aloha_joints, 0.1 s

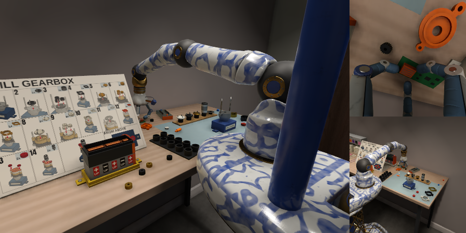R joints -9 72 5 40 -5 65 -77, 714 118 11, 7 1 -100, 1 100 1, 40, tips 0 -28 133, 24 14 133, -25 14 133. Torso joints 594. Base. Camera -181 448 332, 81 -50 -30, -52 -85 2
[-0.151, 1.252, 0.086, 0.690, -0.094, 1.129, -1.347, 0.28, 0.000, -0.028, 0.133, 0.024, 0.014, 0.133, -0.025, 0.014, 0.133, 0.594, 0.000, 0.000, 0.000]

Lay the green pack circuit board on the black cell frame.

[-0.151, 1.269, 0.086, 0.687, -0.095, 1.113, -1.346, 0.28, 0.000, -0.028, 0.133, 0.024, 0.014, 0.133, -0.025, 0.014, 0.133, 0.594, 0.000, 0.000, 0.000]
